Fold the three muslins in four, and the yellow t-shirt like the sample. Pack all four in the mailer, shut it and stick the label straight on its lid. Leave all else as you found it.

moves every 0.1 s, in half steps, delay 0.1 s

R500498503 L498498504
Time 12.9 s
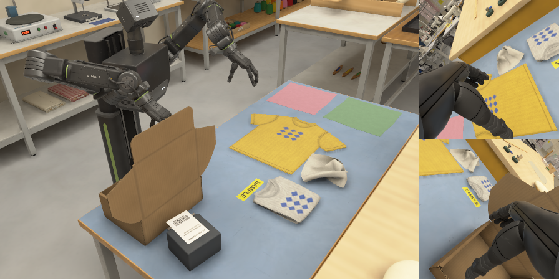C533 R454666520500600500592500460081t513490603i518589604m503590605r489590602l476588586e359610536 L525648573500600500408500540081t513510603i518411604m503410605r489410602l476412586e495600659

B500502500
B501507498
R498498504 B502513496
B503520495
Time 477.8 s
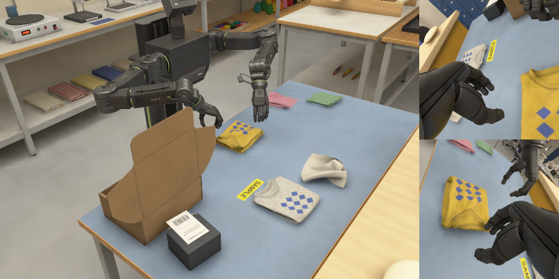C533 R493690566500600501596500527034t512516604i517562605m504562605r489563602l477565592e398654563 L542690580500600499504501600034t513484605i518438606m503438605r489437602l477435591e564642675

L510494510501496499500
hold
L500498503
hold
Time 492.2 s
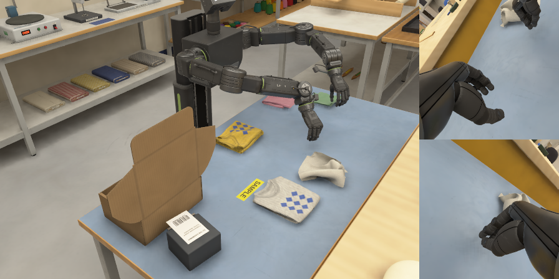C533 R601713571500600500541500409000t511533603i519545606m502545606r489547603l476548593e517650584 L634698618500600500476500597035t513484605i518437606m503437605r489436602l477435591e615649715

R493470466500534500500i500518500m501513499r501511499l501514499e522472521
R494470462500536500500i499512498m501509499r501507499l501509499e528480524
R493476460500538500500t501497500i499505498e528492524
R494484459500538500500i499501499m501502500e530502526
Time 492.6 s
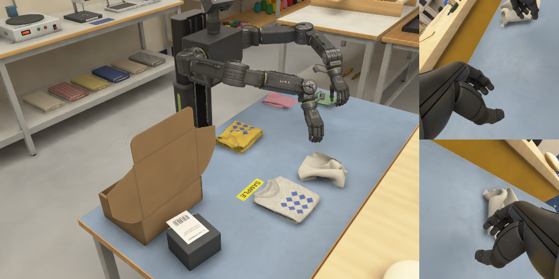C533 R600708565500600501521501402038t511514604i519565607m502563606r489563602l477565592e520645586 L634698619500600500476500597035t513484605i518437606m503437605r489436602l477435591e615648715

R493494454499538501500t501500501l500501500e532518528
R493500449497536500500t501501501i499499500
R493508449497536500500
R493512449499534499500
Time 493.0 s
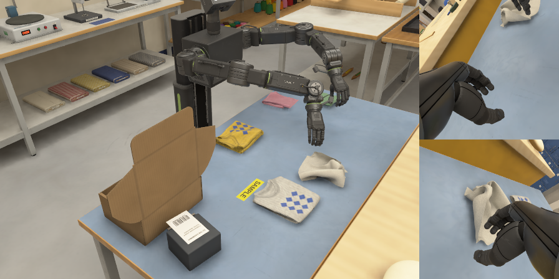C533 R599707556500600500498500400038t512514604i518565606m503564606r489564602l477566592e524647591 L634698618500600500476500597035t513484605i518437606m503437605r489436602l477435591e615649715

R493520460500532500500
R492528471500526500500
R493536484497516500500
R493540493
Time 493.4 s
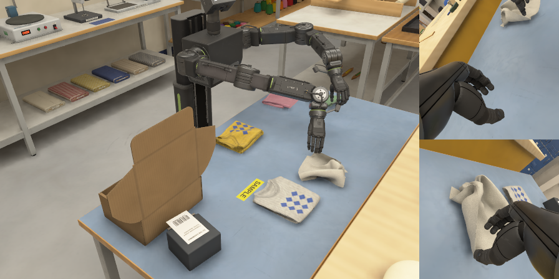C533 R599710549500600501481501402038t513514605i518564606m503564606r489564602l477566592e531655598 L634698618500600500476500597035t513484605i518437606m503437605r489436602l477435591e615649715

R496536498
R494528500
R494518503
hold
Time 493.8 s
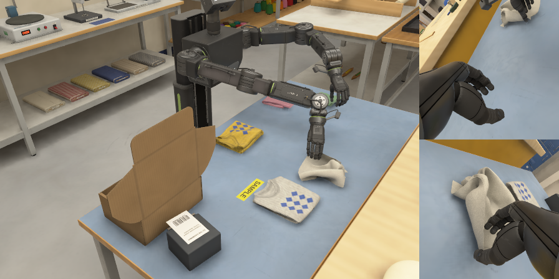C533 R599717548500600500478500403038t513514605i518564606m503564606r489564602l477566592e535662604 L634698618500600500476500597035t513484605i518437606m503437605r489436602l477435591e615649715

hold
hold
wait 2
Rt500505500i500493500m500495500r500495500l500496500
R494500503e509512519
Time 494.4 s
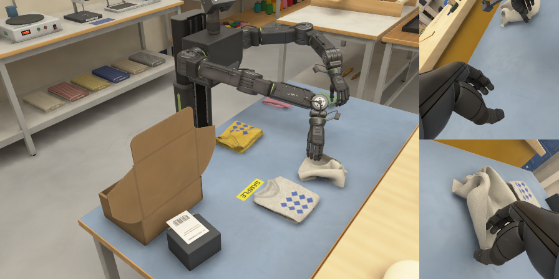C533 R599718548500600500478500402037t513514605i518564606m503564606r489564602l477566592e535663605 L634698619500600500476500597035t513484605i518437606m503437605r489436602l477435591e615649715

R494502503t500505500i500493500m500494500r500495500l500496500e512516524
R493502504t500505500i500492500m500494500r500495500l500495500e512516524
R493502504t500505500i500493500m500494500r500495500l500495500e505510514
Rt500505500i500492499m500494500r500495500l500495500
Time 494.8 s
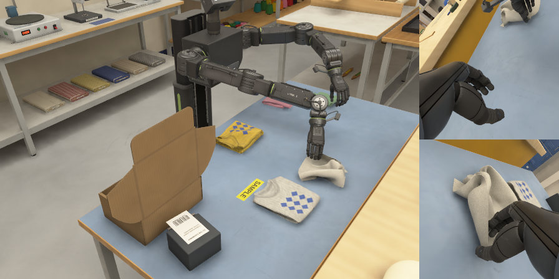C533 R599719548500600500478500403022t513521605i518554606m503556606r489557602l477560592e537664608 L634698619500600500476500597035t513484605i518437606m503437605r489436602l477435591e615649715

Rt500505500i500492500m500494500r500495500l500495500
Rt500505500i500493500m500494500r500495500l500494500
Rt500505500i500493499m500494500r500495500l500494500
Rt500505500i500492498m500494500r500495500l500494500
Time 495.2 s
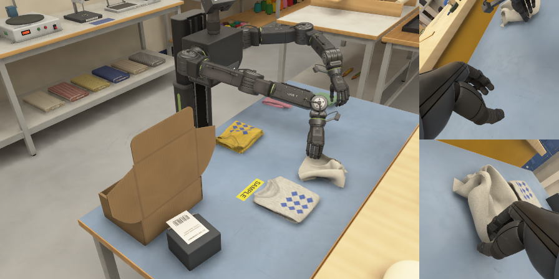C533 R599719548500600500478500402008t513527605i518545606m503549606r489551602l476553592e537665609 L634698619500600500476500597035t513484605i518437606m503437605r489436602l477435591e615648715

Rt500506499m500494499r500495500l501494500
Rt500506500m500494500r500495500l501494500
Rt500507500m500494500r500495500l500494500
Rt499507499r500495500l500494500
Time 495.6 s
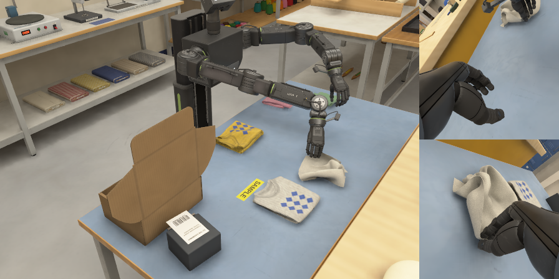C533 R599719548500600500478500402000t513530605i518541605m503542606r489545602l477546592e537665609 L634698619500600500476500597035t513484605i518437606m503437605r489436602l477435591e615648715

Rt500508498m500498499r500494500
Rt501516494i499490496m501496497
Rt502523490i498487494m501494496
Rt502525490i497486494
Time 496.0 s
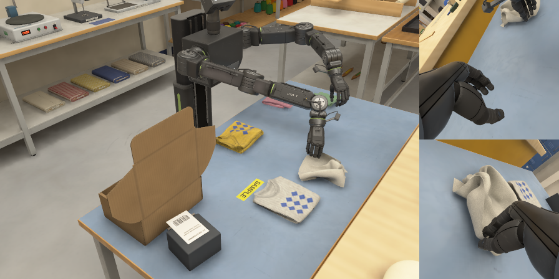C533 R599719548500600500478500402000t513531606i519542606m503540606r489539603l477541592e537665609 L634698619500600500476500597035t513484605i518437606m503437605r489436602l477435591e615648715

hold
Rm501493496
Rt503521491 L497498500
Rm501492496
hold
R494498503
R498490507501494499500e480482458
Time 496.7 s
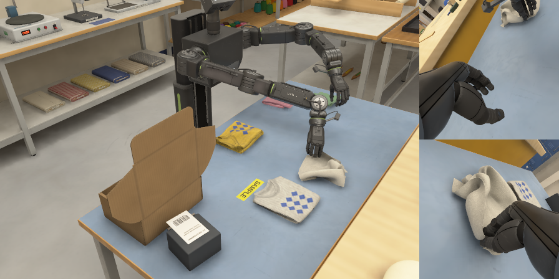C533 R599719548500600500478500403000t512534605i520540605m504541606r489538602l477540592e537665609 L634697619500600500476500597035t513484605i518437606m503437605r489436602l477435591e615648715

R500482514501488499500e457464428
R502474528500482497500e452450422
R502476540500476497500e461452441
R505480553501470499500
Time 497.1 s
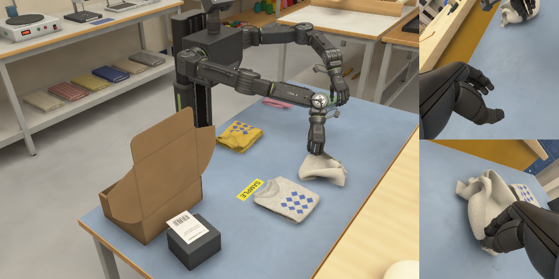C533 R600717550500600500484500401000t512535605i520539605m504541606r489538602l477540592e531659599 L634698618500600500476500597035t513484605i518437606m503437605r489436602l477435591e615648715

R511486561503466500500
R513490567501466501500
R515492568501466501500
R515494571501466499500
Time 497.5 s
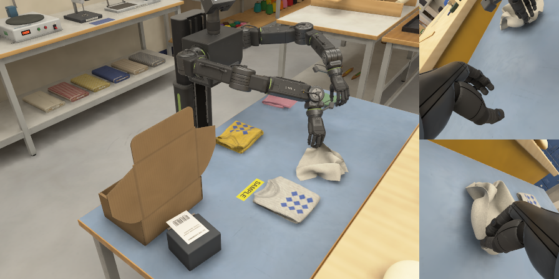C533 R602714560500600500503500400000t511535605i520539605m504541606r489538602l477540592e526652592 L634697619500600500476500597035t513484605i518437606m503437605r489436602l477435591e615648715

R512496571501466499500
R505496567501464499500
R499496564501462501500
R494498561501460501500e485484487
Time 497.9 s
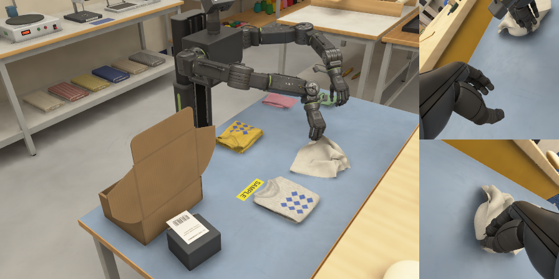C533 R605713573501600500525500403000t511535605i520539604m504541606r489538602l477540592e524650590 L634697618500600500476500597035t513484605i518437606m503437605r489436602l477435591e615648715

R490498559500460500500e485482487
R487498553501464499500
R486500546501468499500
R486500538503472500500
